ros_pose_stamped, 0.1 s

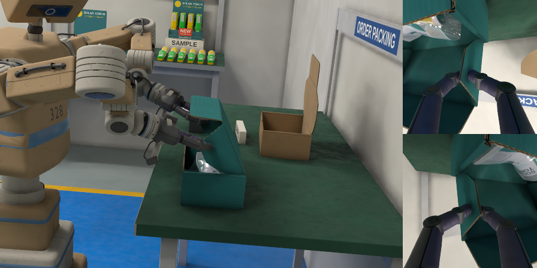R 490 -135 935, 88 34 -33, -36 93 0, 0, tips 0 -4 144, 0 9 146. L 490 130 935, 87 -35 -33, 38 93 0, 0, tips 0 3 144, 0 -10 146. Base. Camera 430 -1566 1347, 3 97 -26, 100 -1 8
right_pose: {position: {x: 0.4903, y: -0.1348, z: 0.9354}, orientation: {x: -0.151, y: 0.802, z: 0.105, w: 0.568}}
right_gripper: {position: 0.0000}
right_thumb: {thumb_x: 0.0000, thumb_y: -0.0040, thumb_z: 0.1439}
right_index: {index_x: 0.0000, index_y: 0.0095, index_z: 0.1464}
left_pose: {position: {x: 0.4905, y: 0.1296, z: 0.9347}, orientation: {x: 0.156, y: 0.802, z: -0.110, w: 0.566}}
left_gripper: {position: 0.0000}
left_thumb: {thumb_x: 0.0000, thumb_y: 0.0034, thumb_z: 0.1443}
left_index: {index_x: 0.0000, index_y: -0.0101, index_z: 0.1464}
base: {forward: 0.0000, left: 0.0000, turn_left: 0.000}

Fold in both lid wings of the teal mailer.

right_pose: {position: {x: 0.4782, y: -0.1322, z: 0.9115}, orientation: {x: -0.157, y: 0.805, z: 0.111, w: 0.561}}
right_thumb: {thumb_x: 0.0000, thumb_y: 0.0117, thumb_z: 0.1353}
right_index: {index_x: 0.0000, index_y: -0.0192, index_z: 0.1289}
left_pose: {position: {x: 0.4796, y: 0.1272, z: 0.9118}, orientation: {x: 0.164, y: 0.803, z: -0.113, w: 0.562}}
left_thumb: {thumb_x: 0.0000, thumb_y: -0.0116, thumb_z: 0.1363}
left_index: {index_x: 0.0000, index_y: 0.0182, index_z: 0.1292}
base: {forward: -0.0001, left: -0.0001, turn_left: 0.000}
